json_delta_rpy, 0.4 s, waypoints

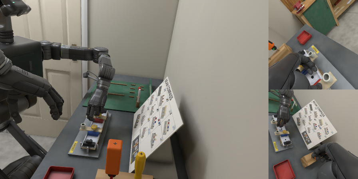R 518 -351 312, 0 0 -100, 64 77 0, 64, tips 14 7 124, 21 86 126, 4 87 126, -13 87 122, -27 89 109. L 481 12 76, 0 0 -100, -9 100 0, 30, tips 18 -26 124, 24 -71 125, 6 -71 125, -10 -40 66, -21 -39 60. Base. Camera 846 -651 593, -23 87 -43, 94 31 11

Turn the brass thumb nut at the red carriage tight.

{"right": {"position": {"x": 1.1, "y": -0.1, "z": -0.7}, "thumb": {"thumb_x": 0.3, "thumb_y": -0.4, "thumb_z": -0.1}, "index": {"index_x": 0.0, "index_y": -0.2, "index_z": 0.0}, "middle": {"middle_x": 0.0, "middle_y": 0.1, "middle_z": 0.0}, "ring": {"ring_x": 0.0, "ring_y": 0.1, "ring_z": 0.0}, "little": {"little_x": -0.4, "little_y": 0.1, "little_z": 0.1}}, "left": {"position": {"x": 14.0, "y": 18.9, "z": -1.1}, "rotation": {"roll": 0.0, "pitch": 0.1, "yaw": 0.1}, "grip": 0.40, "thumb": {"thumb_x": -3.2, "thumb_y": 7.9, "thumb_z": 0.7}, "index": {"index_x": -0.1, "index_y": 0.0, "index_z": 0.5}, "middle": {"middle_x": 0.3, "middle_y": 0.6, "middle_z": 0.3}, "ring": {"ring_x": 0.0, "ring_y": 0.2, "ring_z": -0.6}, "little": {"little_x": -0.5, "little_y": -0.1, "little_z": -0.5}}, "base": {"forward": 0.0, "left": 0.1, "turn_left": 0.0}}
